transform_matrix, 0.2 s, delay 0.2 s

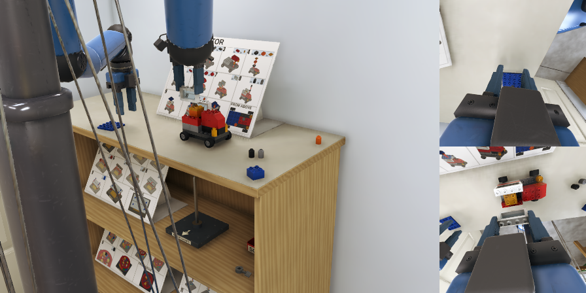R 422 148 160, -1 -1 -100, 3 -100 1, 63. L 365 381 71, 0 0 -100, -100 -7 0, 40. Base. Camera -445 -738 458, 69 62 -36, 66 -75 -3
right matrix: 1.000 0.029 -0.006 0.422 0.029 -1.000 -0.006 0.148 -0.006 0.006 -1.000 0.160; gripper: 0.063
left matrix: 0.068 -0.998 -0.003 0.365 -0.998 -0.068 -0.003 0.381 0.003 0.003 -1.000 0.071; gripper: 0.040
base: 0.000 0.000 0.000

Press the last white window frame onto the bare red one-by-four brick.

right matrix: 1.000 0.022 -0.002 0.422 0.022 -1.000 0.000 0.149 -0.002 0.000 -1.000 0.142; gripper: 0.053
left matrix: 0.068 -0.998 -0.002 0.365 -0.998 -0.068 -0.003 0.381 0.003 0.003 -1.000 0.071
